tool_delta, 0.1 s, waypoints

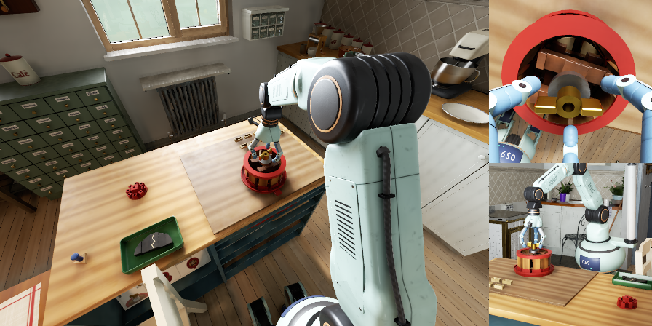R 86 513 527, -1 100 0, 96 0 26, 74, tips 0 -45 146, 39 23 146, -39 23 146. Base. Camera 664, 0 73 68, 100 0 0

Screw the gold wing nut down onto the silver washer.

R503481494500500499501t500500500i500500500m500500500 B500501500
